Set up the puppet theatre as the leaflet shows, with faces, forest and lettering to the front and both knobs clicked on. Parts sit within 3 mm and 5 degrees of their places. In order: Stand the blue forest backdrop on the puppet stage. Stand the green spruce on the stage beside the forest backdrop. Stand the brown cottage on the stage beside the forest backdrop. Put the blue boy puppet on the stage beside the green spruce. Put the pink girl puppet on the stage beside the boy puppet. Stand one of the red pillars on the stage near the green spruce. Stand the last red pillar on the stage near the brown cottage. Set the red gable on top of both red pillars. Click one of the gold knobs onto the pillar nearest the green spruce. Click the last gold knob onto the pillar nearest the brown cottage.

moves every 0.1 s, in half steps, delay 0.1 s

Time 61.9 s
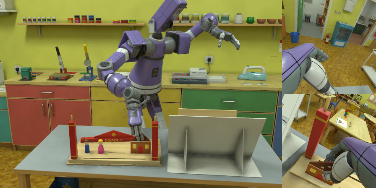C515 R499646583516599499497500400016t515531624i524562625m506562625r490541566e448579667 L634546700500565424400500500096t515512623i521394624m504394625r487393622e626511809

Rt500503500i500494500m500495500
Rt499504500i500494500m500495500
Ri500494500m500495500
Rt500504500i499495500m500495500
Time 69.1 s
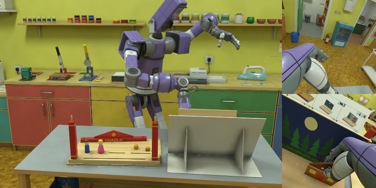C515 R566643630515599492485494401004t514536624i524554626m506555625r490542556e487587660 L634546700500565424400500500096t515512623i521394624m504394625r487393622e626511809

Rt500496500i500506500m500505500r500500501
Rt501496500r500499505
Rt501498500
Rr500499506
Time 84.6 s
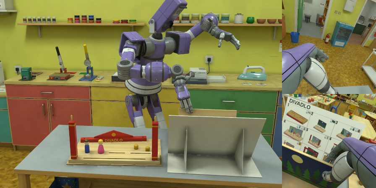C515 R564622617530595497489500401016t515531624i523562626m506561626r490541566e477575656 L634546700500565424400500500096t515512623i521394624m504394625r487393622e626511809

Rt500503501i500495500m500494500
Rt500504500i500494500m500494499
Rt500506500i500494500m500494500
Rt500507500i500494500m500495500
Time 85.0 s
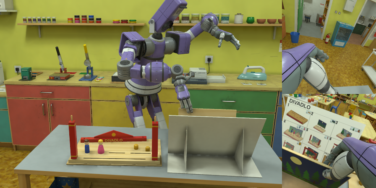C515 R564622617530595497489500401006t515534625i524556626m506554625r490541566e477575656 L634546700500565424400500500096t515512623i521394624m504394625r487393622e626511809

Rt501508497i499496498m500497498
Rt503523490i498490495m499490493r500500498
Rt505536480i496484491m498483488r500500497
Rt504531485i497486493m498485491r500500498
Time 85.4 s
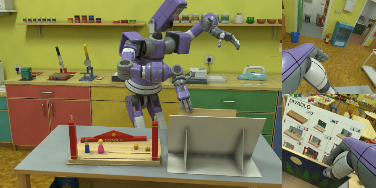C515 R564622617530595497489500401001t515537624i524553625m507553625r490541565e477576656 L634546700500565424400500500096t515512623i521394624m504394625r487393622e626511809

Rt501510497i499496498m499495498r500500501
Rt500498501i499501501m500501501r500500502
Rt499497501i500502501m499502501r500500502
Rt500497500i500502500m500502500
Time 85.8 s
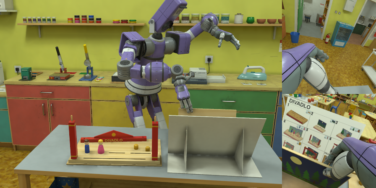C515 R564622617530595497489500401003t515536625i524554625m507554626r490541565e477576656 L634546700500565424400500500096t515512623i521394624m504394625r487393622e626511809

Rt500497500i500503500m500503500
Rt500495500i499506500m500506500
Rt500498500
Ri500503500r500500501
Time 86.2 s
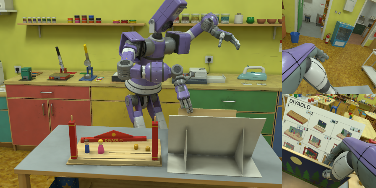C515 R564622617530595497489500401012t515531625i524558626m507559626r490541565e477575656 L634546700500565424400500500096t515512623i521394624m504394625r487393622e626511809

Rt500502500
hold
hold
hold
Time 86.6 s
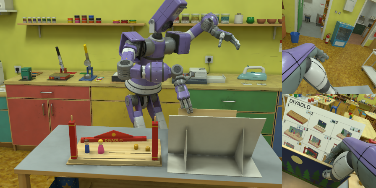C515 R564622617530595497489500401013t515532625i524560626m507561626r490541566e477575656 L634546700500565424400500500096t515512623i521394624m504394625r487393622e626511809

hold
Rt500499500i500502500m500501500
Rt500495499i500505500m500505499
hold
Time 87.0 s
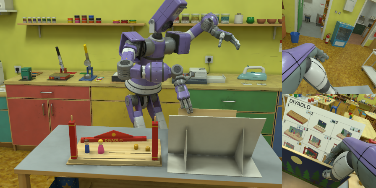C515 R564622617530595497489500401013t515533625i524561626m507561626r490541566e477575656 L634546700500565424400500500096t515512623i521394624m504394625r487393622e626511809

hold
Rt500499500
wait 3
Rt500505500i500494500m500496500
hold
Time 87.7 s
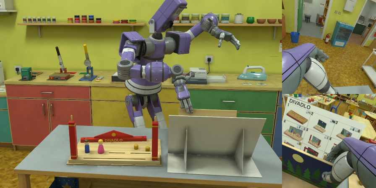C515 R564622617530595497489500401022t515528624i524565626m507566625r490541566e477575656 L634546700500565424400500500096t515512623i521394624m504394625r487393622e626511809

Rt500505500i500494500m500496500
Rt500504500i500494500m500495500
Rt500504500i500494500
Rt500504500i500494499m500495500
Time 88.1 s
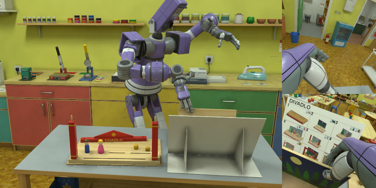C515 R564622617530595497489500401009t515534624i524557626m507560625r490541566e477575656 L634546700500565424400500500096t515512623i521394624m504394625r487393622e626511809

Rt500504500i500494499m499495500
Rt500499500i500499500m500495500
Rm500495500
Rt500503499i499498499m500499500
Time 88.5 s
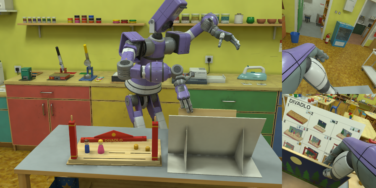C515 R564622617530595497489500401004t515535625i524554626m506555625r490541566e477575656 L634546700500565424400500500096t515512623i521394624m504394625r487393622e626511809

Rt502519494i498491497m499495497r500500498
Rt504534485i496484493m498488492r500500497
Rt506541477i494479490m498482489
Ri494479489r500500497
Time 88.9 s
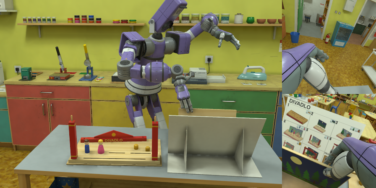C515 R564622617530595497489500401001t515538624i524553626m505554625r490541565e477575656 L634546700500565424400500500096t515512623i521394624m504394625r487393622e626511809

Rt503521491i497489495m501491495r500500499
Rt500499500i499500500m499500500r500500501
Rt500498500i500501500m499501500r500500502
Rt500498500i499502500m499502500
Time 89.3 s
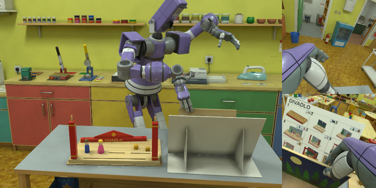C515 R564622617530595497489500401002t515536624i525554626m505554625r490541563e477576656 L634546700500565424400500500096t515512623i521394624m504394625r487393622e626511809

Rt500499500i500503500m500503500
Rt500498500i500503500m500503500
Rt500497500i500504500m500504500
Rt500498500i500505500r500500501
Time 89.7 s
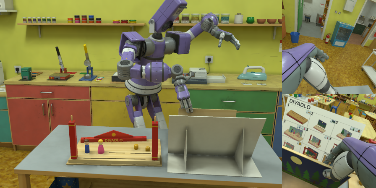C515 R564622617530595497489500401008t515534624i524557626m505557625r490541564e477575656 L634546700500565424400500500096t515512623i521394624m504394625r487393622e626511809

Rm501502500
Ri500502500r500500501
Rm501501501
Rr500500501
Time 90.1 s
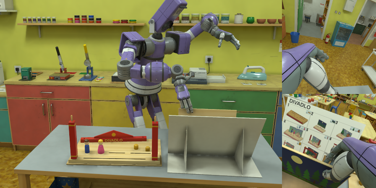C515 R564622617530595497489500401012t515533624i524561626m506560625r490541565e477575656 L634546700500565424400500500096t515512623i521394624m504394625r487393622e626511809

Ri499500500m500501500
hold
Rt500496500i500504500m500505500
Rm500505500
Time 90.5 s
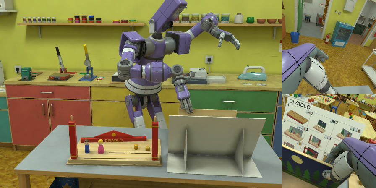C515 R564622617530595497489500401013t515533624i524561626m506561625r490541566e477575656 L634546700500565424400500500096t515512623i521394624m504394625r487393622e626511809

Rt500496500i500504500
hold
hold
hold
